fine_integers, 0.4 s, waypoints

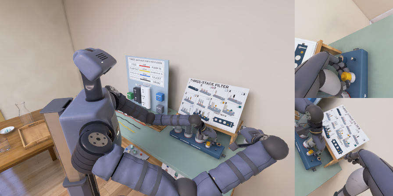R 696 -141 261, 29 31 -91, 22 90 38, 96, tips 15 -12 123, 21 106 124, 4 106 125, -13 107 122, -28 104 102. L 675 97 65, 7 22 -97, -97 24 -2, 14, tips 14 -32 124, 24 -62 125, 6 -61 125, -10 -43 56, -22 -42 51. Base. Camera 213 -602 742, 9 91 -41, 99 -12 -3
69626,-14078,26061,4040,28171,5146,9600,1495,-1204,12306,2111,10566,12424,396,10634,12532,-1254,10669,12162,-2814,10437,10222,67543,9714,6517,-18156,23084,1920,1449,1428,-3201,12353,2405,-6179,12480,631,-6120,12452,-987,-4286,5566,-2169,-4177,5086,0,0,0

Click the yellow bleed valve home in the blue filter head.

69755,-14071,25980,4045,28185,5140,9600,1492,-1200,12307,2113,10562,12425,393,10631,12533,-1256,10666,12164,-2815,10434,10224,67347,9911,5174,-18190,23152,2061,0,1872,-6434,10907,2111,-4570,11886,553,-4573,11734,-1028,-4244,5598,-2120,-4128,5166,-16,8,0
